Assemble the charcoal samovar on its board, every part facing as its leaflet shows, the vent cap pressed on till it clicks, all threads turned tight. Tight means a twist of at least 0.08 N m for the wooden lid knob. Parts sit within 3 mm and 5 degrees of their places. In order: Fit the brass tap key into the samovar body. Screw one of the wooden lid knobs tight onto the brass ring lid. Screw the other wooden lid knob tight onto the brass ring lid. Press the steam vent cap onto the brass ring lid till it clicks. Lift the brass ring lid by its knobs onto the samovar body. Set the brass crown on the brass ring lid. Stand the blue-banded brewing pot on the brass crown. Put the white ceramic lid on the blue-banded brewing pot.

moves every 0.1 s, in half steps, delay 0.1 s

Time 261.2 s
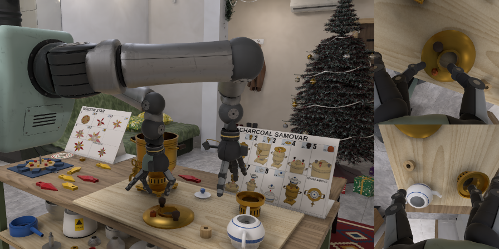C511 R534596501500600500545500589126t500425645i523602629m500573647r477601630e528499433 L478610519503599510599498490044t500532645i523398629m500470646r477398629e414513544

L507500535474426498500e484500523
L504498526480442496500e480502524
L501500516486462497500
L497502508492480497500
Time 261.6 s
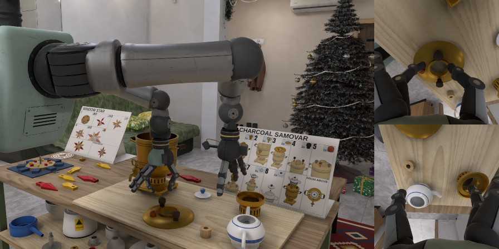C511 R534596501500600500545500589126t500425645i523602629m500573647r477601630e528499433 L480610526503600492592500539044t500532645i523398629m500470646r477398629e409514549

L498498502498492498500
hold
hold
hold
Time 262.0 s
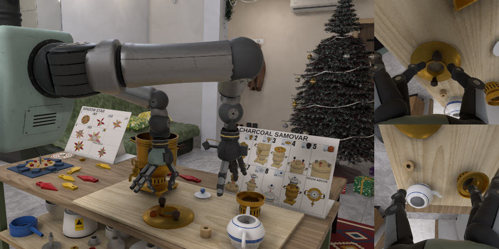C511 R534596501500600500545500589126t500425645i523602629m500573647r477601630e528499433 L480610526505599491589500545044t500532645i523398629m500470646r477398629e409514550

R490500499500490500500t500504500m500497500
R482502499500476498500t500507500m500493500
R472506500500456498500t500510500m500490500
R462510499498438498500t500510500m500490500
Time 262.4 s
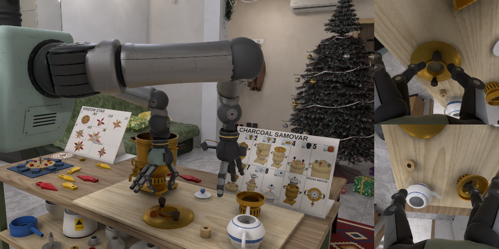C511 R533597501500600500537500593124t500428645i523602629m500570647r477601630e528499432 L480610526504599491589500545044t500532645i523398629m500470646r477398629e409514550

R452514498498422498500t500509500m500490500
R446516498500412496500t500508500m500490500e500496506
R444516495500408496500t500506500m500489500e500494506
R444516497500406498500t500506499m500489499e499498510
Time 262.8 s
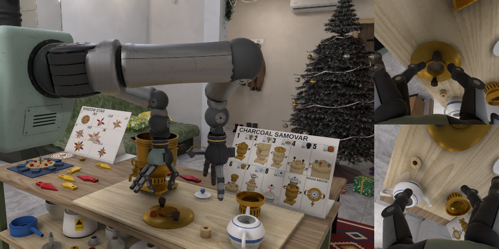C511 R523600501503600501482500598100t500439646i523602629m500557647r477601630e528499433 L480611526504599491589500545044t500532645i523398629m500470646r477398629e409514550

R444518497502404498500t500506499m500489499e500502506 L498498500
R444518497502406498500t500507500m500489500e499504508
R444516495502408498500t500508500m500489501e499504508
R444516497502406498500t500509500m500489500e499506510
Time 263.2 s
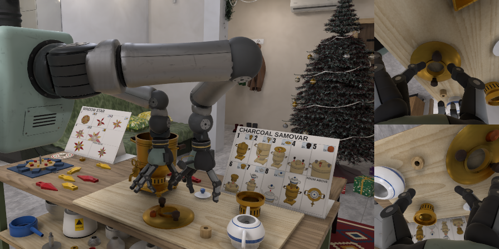C511 R510605500503600505417500555078t500447645i523602629m500542646r477601630e528499435 L480611526504599491589500545044t500532645i523398629m500470646r477398629e409514550

R446516498504406500500t500509500m500489500e499506508
R446516498504408502500t500509500m500495500
R450516498504416500500t500509500m500496500e502518502
R458514497502430500500t500509500e502522502
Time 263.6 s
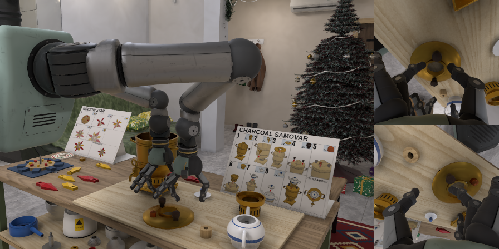C511 R499608500499600509401500489058t500456645i523602629m500532647r477601630e528501436 L480610526505599491589500545044t500532645i523398629m500470646r477398629e409514550

R472508498502450500500t500510500
R480504498500468500500t500503499m500494499
R488500499500484500500t500511498i500497503m500480495r500499501
Rt500502500i500501500m500501500r500501499
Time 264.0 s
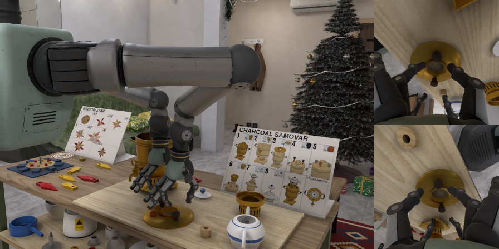C511 R493610499496599509409500458047t500464645i523602629m500530646r477601630e528502437 L480611526505599491589500545044t500532645i523398629m500470646r477398629e409514550

Rt500503500m500506501
Ri500501499
Rr500502498
hold
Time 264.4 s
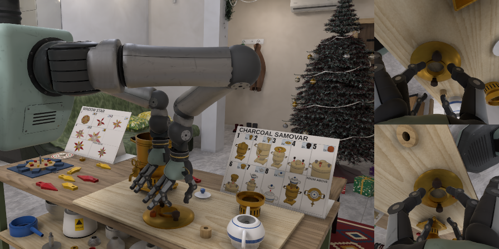C511 R493610499496599509410500456043t500468645i523601630m500529646r477601631e528502437 L480610526505599491589500545044t500532645i523398629m500470646r477398629e409514550

Ri500502498
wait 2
R496502500 L496502498
R496506502 L496506498
R494512505 L496510498500502500500
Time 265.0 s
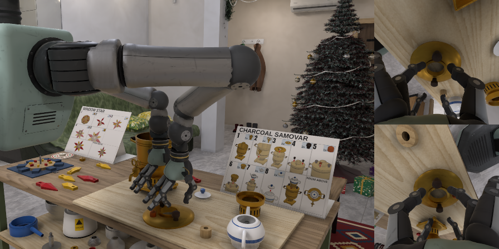C511 R493611500496599509410500456044t500468645i523601631m500530646r477601631e528503437 L480611526505599491589500545044t500532645i523398629m500470646r477398629e409514549

R493516507 L498516498
R493522509500498500500 L498522498
R493526507 L498524498500502498500
R494528505 L496526498
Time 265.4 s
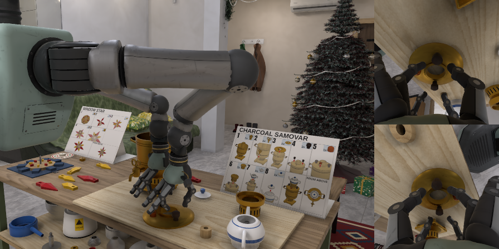C511 R492616501495599509411500455044t500468645i523601631m500530646r477601631e528506441 L480616526505599491590500543044t500532645i523398629m500470646r477398629e409517548

R496526504 L496528500
R496526500 L496524500
R498522500 L498520498
R498516498 L498516500
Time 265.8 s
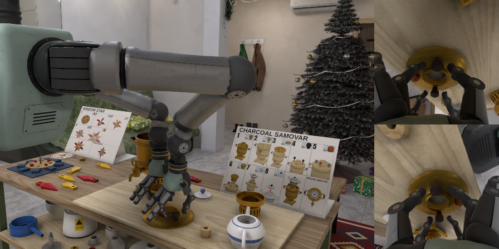C511 R492622502495599509411500455044t500468645i523601631m500530646r477601631e527509443 L480622526505599490590500543044t500532645i523398629m500470646r477398629e410521547

R498508498 L496510500
R496502500
hold
hold
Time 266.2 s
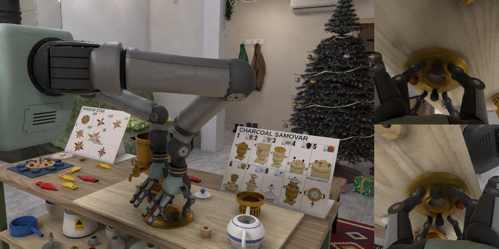C511 R492624502495599509411500455044t500468645i523601631m500530646r477601631e527510443 L480623526505599491590500543044t500532645i523398629m500470646r477398629e410521547

R498498500t500501500i500502498m500499500r500502498 L498498500t500498500m500502500
Rt500505500m500495500 Lt500495500m500505500
hold
Rm500496500 Lt500495500m500505500
Rt500504500m500496500 Lt500495500m500505500
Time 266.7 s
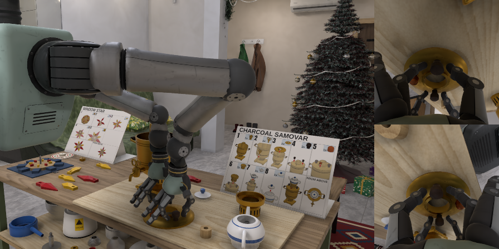C511 R492624502495599509411500455036t500472645i523600631m500526646r477600631e527510443 L480623526505599491590500543036t500528645i523398629m500474646r477398629e410521546

Rt500504500m500496500 Lt500495500m500505500
Rt500504500m500496500 Lt500495500m500505500
Rt500504500m500496500 Lt500495500m500505500
Rt500504500m500496500 Lt500498500m500505500
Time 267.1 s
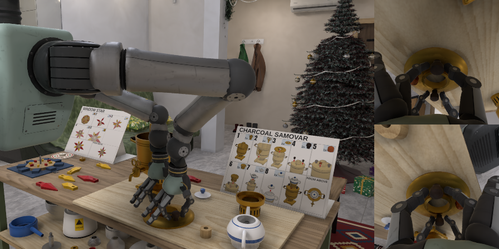C511 R492624502495599509411500455029t500475645i523600631m500522646r477600631e527510443 L480623526505599491590500543026t500523645i523398629m500479646r477398629e410521546

Rt500504500m500496500 Lt500501500m500505500
Rt500504500m500496500 Lt500497499m500504499
Rt500502500i500502498m500497499 Lt500491497i500504504m500511495r500504504
Rt500507498i500500499m500488496r500500499 Lt500485495i500506505m500519492r500506505
Rt500513495i500497503m500481492r500497503 Lt500484494i500506505m500520491r500506505
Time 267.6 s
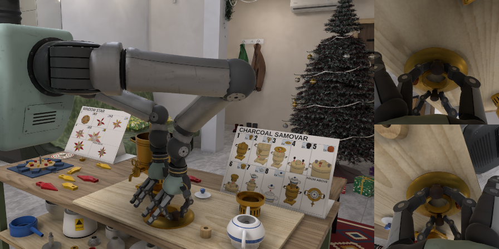C511 R492624502495599509411500455023t500479645i523600631m500519647r477600631e527510443 L480623526505599491590500543021t500522645i523398630m500483646r477398630e410522546

Rt500514494i500494504m500479491r500494505 Li500506505m500521491r500506505
Rt500515495i500494504m500478491r500494505 Li500506505r500506505
Rt500514495i500494505r500494504 Lt500486495i500507505r500507505
Ri500493504r500495503 Li500506504r500506504
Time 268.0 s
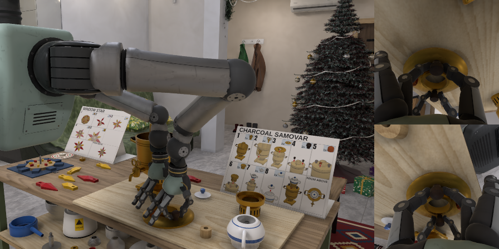C511 R492624502495599509411500455018t500481644i523593637m500517646r477594637e527510443 L480624526505599490590500543018t500519644i523406637m500484646r477406637e410522546

Ri500493504r500496503
Ri500493504r500494504 Li500505503r500505503
Ri500493504
Ri500493504r500499501 Li500505503r500505503
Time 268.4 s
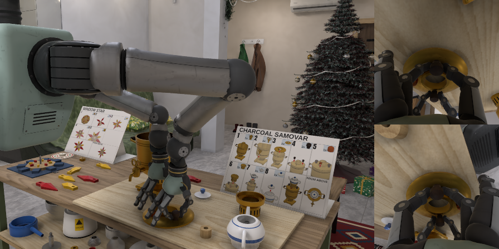C511 R492624502495599509411500455017t500481644i523586641m500516646r477589640e527510443 L480623526505599491590500543017t500519644i523412640m500484646r477412640e410522546

Ri500495502r500500499
R496496498 L496496498
R495494494 L494494496
R493488491i500499500r500495503 L493488491
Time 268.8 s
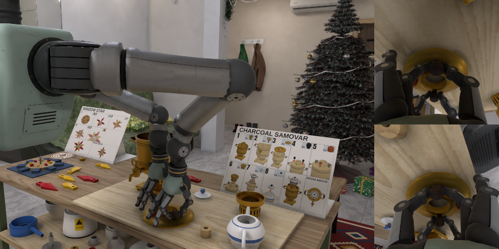C511 R491624502495599509411500455017t500481644i523579645m500516646r477586641e527510443 L480623525505599491590500543017t500519644i523416643m500484646r477416643e410521547

R493482489r500493504 L491482489
R493468491500498500500 L491468489500498500500
R495454494500496500500r500497501e503472490 L491454491500496500500
R496440496500494500500 L493440493500494500500
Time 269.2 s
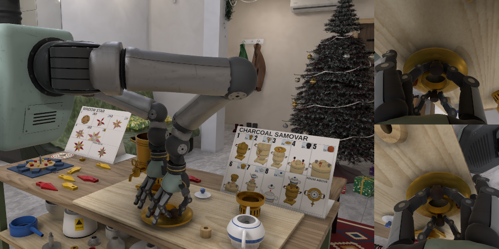C511 R491620500495599509411500455017t500481644i523578645m500516646r477580644e528508441 L479620523505599491590500544017t500519644i523416643m500484646r477416643e409520548

R500424500500490500500r500499500 L492424495500490500500
R502416502500486500500 L492414495498488500500e495440516
R504410504500484500500 L490410495498486500500e495420514
R504408504500484500500 L491408493500484500500
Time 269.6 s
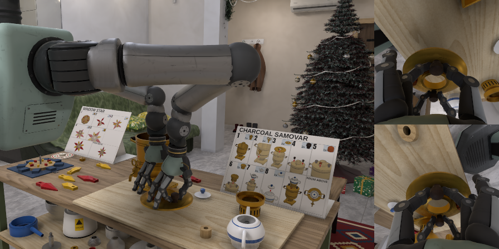C511 R491603500494599509415500447017t500481644i523578645m500516646r477578645e528498435 L478602522506599491586500551017t500519644i523416643m500484646r477416643e407505553

R506408504498484500500 L491406493500482500500e492420503
R505408506498482500500 L490406495500482500500e492424499
R503406508500482500500 L492404495500484500500e488424497
R503408508500484500500e491454491 L492408497498484500500e489428493
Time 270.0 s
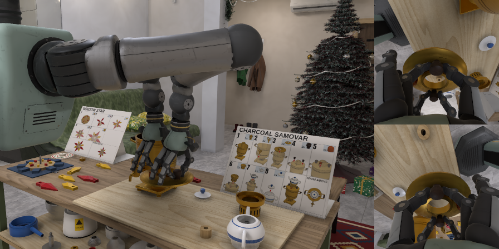C511 R493583501493599508423500436017t500481644i523578645m500516646r477578645e527488432 L476583521507599492578499562017t500519644i523416643m500484646r477416643e404489554

R505406510500486500500e486438495 L494404500498486500500e487422487
R505408512500486500500e480430498 L494406500498486500500e487428483
R505408512500486500500e478432498 L496408500500486500500e487436483
R505410516500488500500e478438502 L498412504500488500500e486436479
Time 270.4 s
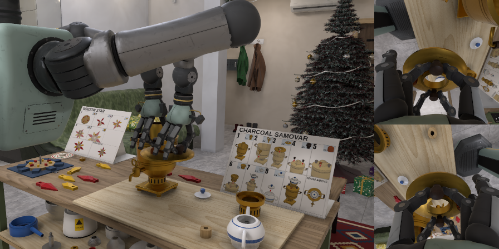C511 R495563503492599508431500428017t500481644i523578645m500516646r477578645e523474430 L475563521508599493571500571017t500519644i523416643m500484646r477416643e400473551

R506418523500490500500e475440512 L499418512500490500500e484442479
R507436535500490500500e476452528 L500434526498490500500e485460487
R508452553500490500500e478464546 L500450544498490500500e485466489
R506470571500492500500 L501470564500492500500e487474491
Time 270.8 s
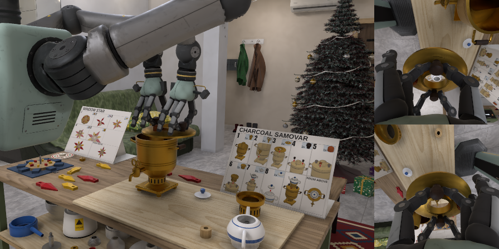C511 R496548508492599507436500423017t500481644i523578645m500516646r477578645e519465432 L475548524508599493565500576017t500519644i523416643m500484646r477416643e397464549

R507486585500492500500 L502486578500494500500e492490499
R509494591500494500500 L501494584500494500500e498502504
R509496591500494498500 L501498586500494498500
R507498589500494498500 L501498586502496498500
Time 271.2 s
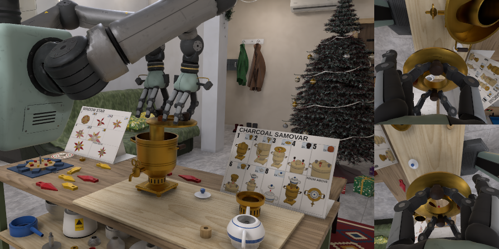C511 R498545526491599506441499419017t500482644i523578645m500516646r477578645e514461448 L476544540508599493561501579017t500519644i523416643m500484646r477416643e394461548

R507496589502494498500 L501496586502496500500
R507496585502496498500 L501496582502494500500
R506496575500496498500 L500498570
R503496556 L498498554500496500500
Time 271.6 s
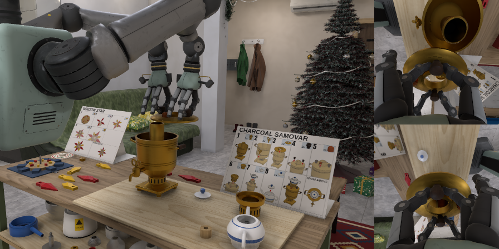C511 R500545547491599505445499417017t500482644i523578645m500516646r477578645e504461470 L478544561509599494557500582017t500519644i523416643m500484646r477416643e397464548

R501496536502498500500 L497496538
R501496518 L497496518
L496496504502500498500i500501500m500522490r500501500
hold
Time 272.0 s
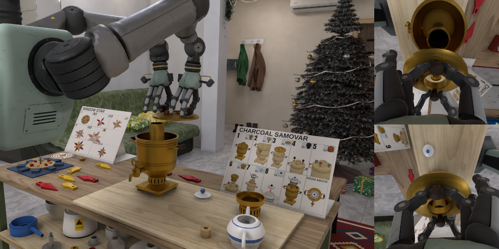C511 R501545555490599505446499416017t500482644i523578645m500516646r477578645e501462475 L478545569509599493556501583017t500519644i523416643m500484646r477416643e398465548

R498496498 Li500502501r500502501
R498496498500500498500 Li500503501r500503501
hold
hold
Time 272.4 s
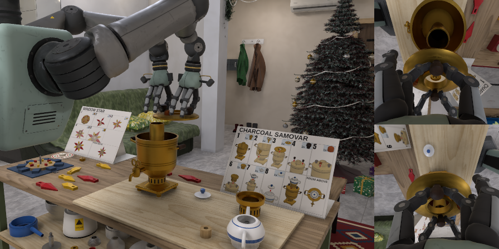C511 R501545555491599506446500416017t500482644i523578645m500516646r477578645e501462476 L478544569509599494556500583017t500519644i523418644m500484646r477418644e398465548

L496498498t500487496i500502501r500502501
hold
hold
hold
R492498501 L488500503
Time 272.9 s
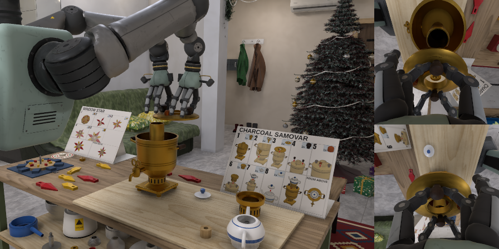C511 R501545555491599506446500416017t500482644i523578645m500516646r477578645e501462476 L478544569509599494556500583017t500519644i523422645m500484646r477422645e398465548

R483500509 L479502508
R470504518 L466504517
R458506525 L454506526
R447506530 L443508533
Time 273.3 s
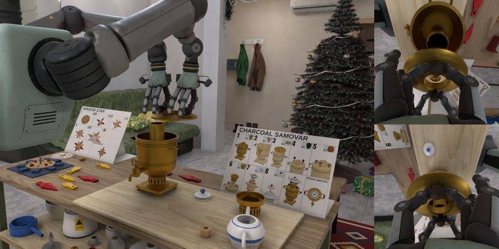C511 R498545557491599506446500416017t500482644i523578645m500516646r477578645e499463478 L476545570509599494556499583017t500519644i523422645m500484646r477422645e395465551

R443508533500502500500e467506537 L439508535
R445510532 L441510533
R452512528 L447514530
R464516519 L462516521500502502500
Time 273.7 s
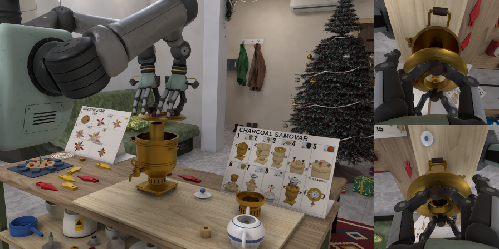C511 R486548565491599505446499416017t500482644i523578645m500516646r477578645e492464486 L463548579510599494556499583017t500519645i523422645m500484646r477422645e382464559

R477518512 L473518514
R490518503 L486520505
R496518498 L494520500
R500518496 L496518496
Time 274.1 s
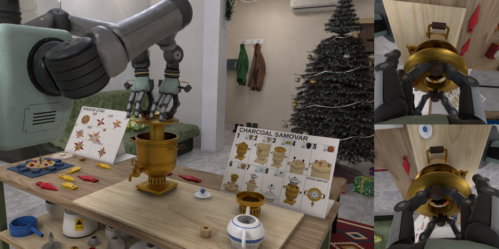C511 R481552568491599505446499416017t500481644i523578645m500516646r477578645e491466489 L459552582509599494557500582017t500519645i523422645m500484646r477422645e380466562

R500514496 L496514496
R500508496 L496508498
R500504496 L496504498
R500502496
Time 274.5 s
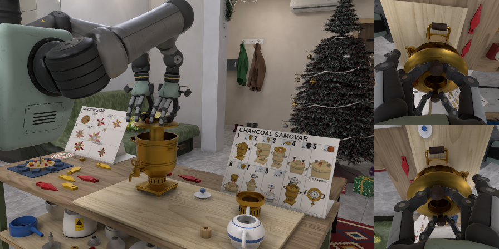C511 R481555568491599505446499416017t500482644i523578645m500516646r477578645e491468489 L459555582509599494557500582017t500519645i523422645m500484646r477422645e380467563

hold
hold
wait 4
R500500496502502498500 L496502498
R500506496 L498506498
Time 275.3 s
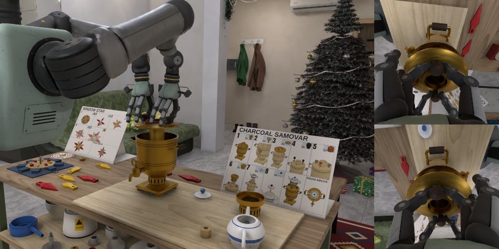C511 R481556568491599505446499416017t500482644i523578645m500516646r477578645e492469489 L459556582509599494557500582017t500519645i523422645m500484646r477422645e380468563

R500512496500504500500 L498512500500502500500
R498518496 L498518500500504500500
R498524496500504500500 L498524500500504500500
R499526494500506500500 L498526500500504500500
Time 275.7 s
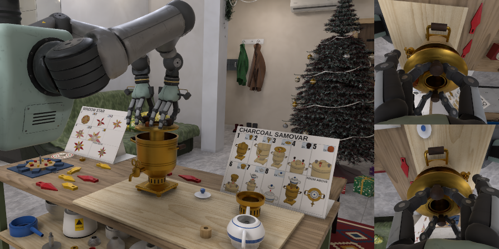C511 R481559568491599506444500417017t500482644i523578645m500516646r477578645e493471489 L459559582509599494558500581017t500519645i523422645m500484646r477422645e381470563

R499526494 L498526500500504500500
R498520496502504498500 L498522500500504500500
R498516496 L496516498
R498512496 L496512498
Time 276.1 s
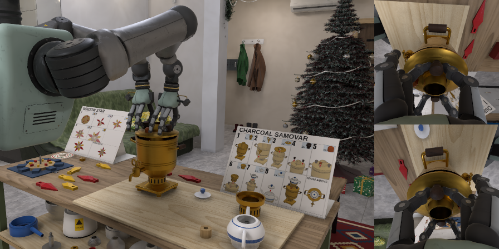C511 R481565568492599506441500419017t500482644i523578645m500516646r477578645e494474490 L459565582509599494561500580017t500519645i523422645m500484646r477422645e382473564

R498506496500500500500 L496508498
R500502498 L496504500
L496502498
L496502498
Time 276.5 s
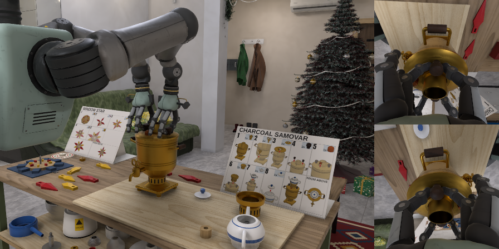C511 R481567568491599506441500419017t500482644i523578645m500516646r477578645e495475490 L459566582509599494561499579017t500519645i523422645m500484646r477422645e382473565

hold
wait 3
L496502498498500502500
hold
hold
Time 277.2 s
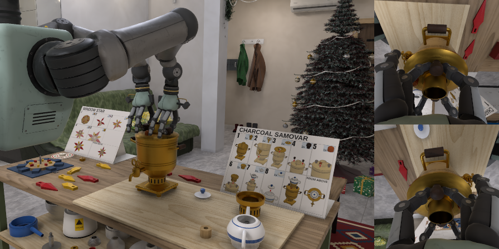C511 R481567568492599506441500419017t500482644i523578645m500516646r477578645e495475490 L459566582509599494561499580017t500519645i523422645m500483646r477422645e382473565

Rt500509497m500484494 Lt500490497m500517493
R500498498t500503499m500494498 L498502500t500497499m500506498
Rt500499500m500501500 Lt500501500m500499500
hold
Rt500499500 Lt500501500
Rt500499500m500500499 Lt500502500m500500499
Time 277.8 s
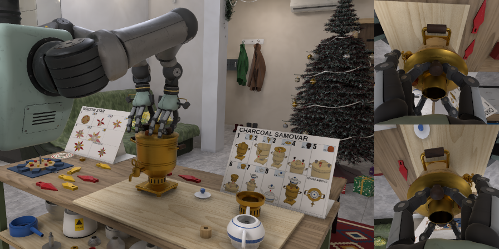C511 R481567568492599506441500419020t500480644i523578645m500518646r477578645e494475490 L459566582509599494561500579020t500519644i523422645m500481646r477422645e382474564

Rt500497500i500502499m500503500r500502499 Lt500504500m500498500
Rt500492500i500509496m500508500r500509495 L496500498t500509500i500492496m500493500r500492496
R498494498t500489500i500513493m500510500r500516491 L496496498t500512500i500486492m500490500r500486492
R498486498t500490500i500517490m500510500r500516490 L498490498t500512501i500483490m500490500r500483490
R498476498t500496500i500515490m500504500r500514490 L500478496t500505500i500487491m500496500r500487491e507486491
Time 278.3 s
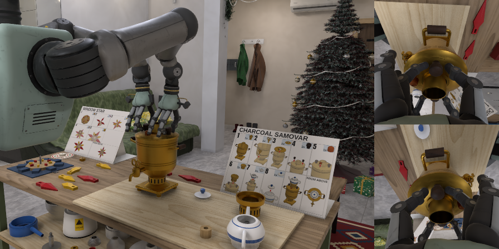C511 R481566568492599506441500419036t500472644i523587640m500526646r477589639e494475490 L459566583508599493561500580036t500528644i523413640m500474646r477413640e382473564

R498468498i500511492m500500501r500510493 L499466494t500500501i500489492m500500501r500489492
R496454498t500501501i500507495 L498452496t500498500i500492494m500502500r500492494
R496444498r500504497 L498444498
R498440498i500502498m500499500 L498440498i500498498r500498498
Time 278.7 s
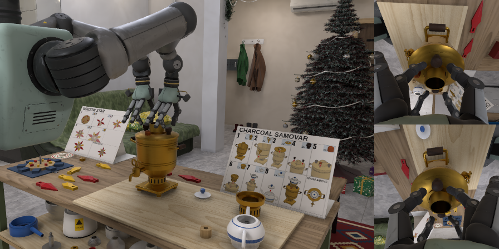C511 R481556568492599506441500419040t500470645i523602630m500528647r477602630e493469489 L459556583509599494561500579040t500530645i523399630m500472647r477399630e382467562

R498446496t500501500 L498446498
R498458496i500502498 L498458498i500498498r500498498
R500470498i500504497 L498470498i500497497r500497497
R500486498 L498484498
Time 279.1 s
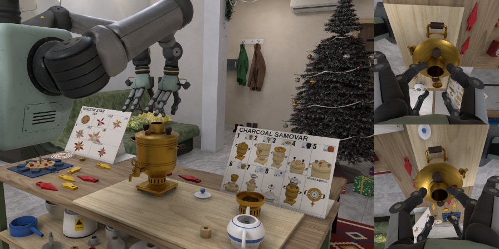C511 R481548568492599506441500419039t500471645i523600632m500528647r477603629e491465488 L459548583509599494561500580039t500530645i523400631m500472646r477400631e382463560

R498496498i500502498
hold
hold
hold
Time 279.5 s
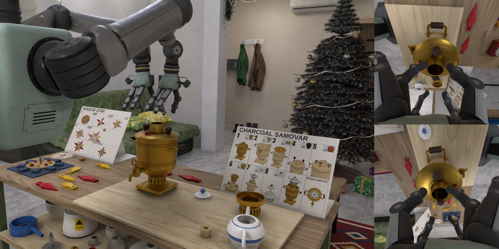C511 R481547568492599506441500419039t500471645i523603629m500528647r477603629e490464488 L459547583508599493561500580039t500530645i523400631m500472646r477400631e382462559

hold
hold
R498498496
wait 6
R509506491498496498500t500497500m500503500 L484502497
R521516484497490494500t500493500m500506500 L468510499502500500500
R536528475495482490500t500490500m500510500 L446518502502500502500
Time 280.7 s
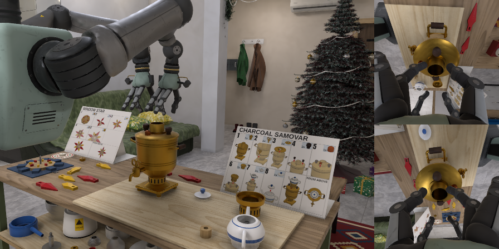C511 R482547567492600505442500419040t500470645i523603629m500528647r477603629e491464488 L458547582508599494561500579039t500530645i523400631m500472646r477400631e380462560

R551540466493476485500t500488500m500511500 L424526502502500504500
R566552455492468479500t500488500m500512500 L404534502504500504500
R577560446490464475500t500488500m500512500e508504495 L391538503503500506500
R581564444490462475500t500487500m500512500e515512493 L385540503503500506500e418504521
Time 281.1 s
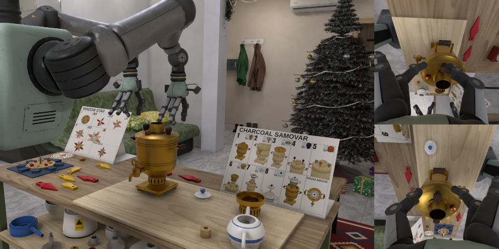C511 R496558559505600500461502408066t500458645i523603629m500542647r477603629e494465485 L440554584506600496561500579039t500530645i523400631m500472646r477400631e362463567

R581562444490462475500t500487500m500512500e529526488 L387540503503500506500
R579564444494462473500t500487500m500512500e546540480 L402534502503500506500
R583566443496460474500t500487499m500512499e553542470 L416530501504500504500
R583568443498460474500t500488499m500511499e555546462 L440522499504500504500
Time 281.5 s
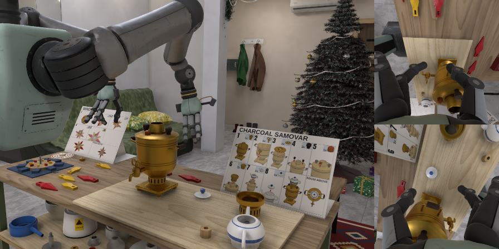C511 R514573548525597499490502401095t500443645i523603629m500556647r477603629e503472480 L417562585502600499561500579039t500530645i523400631m500472646r477400631e344464570

R579566442500462474500t500488500m500511500e562558451 L462512497
R579568440502462474500m500510500e569576437 L482504497
R581566442504462474500t500494500m500506500e569580421 L494500498
R581568442506460474500t500496500e564584407
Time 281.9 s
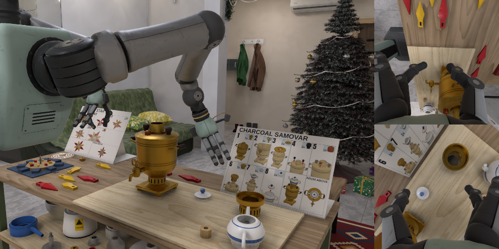C511 R530585538540591507515501401119t500432645i523603629m500569647r477603629e514481470 L410565585501600500561499579039t500530645i523400631m500472646r477400631e341465570

R579566442508462475500e557588392
R570558450508466477500e541576393
R558548457508470481500e524560400
R543534467507478487500e515544421
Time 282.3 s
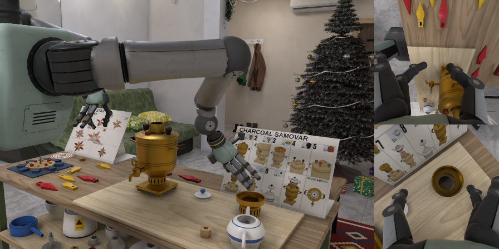C511 R549601525553581526544500410125t500428645i523603629m500571647r477603629e527501442 L410565585500600500561500579039t500530645i523400631m500472646r477400631e341465570

R526520480505486490500e506530450
R510506495e501512484
R502502498
hold
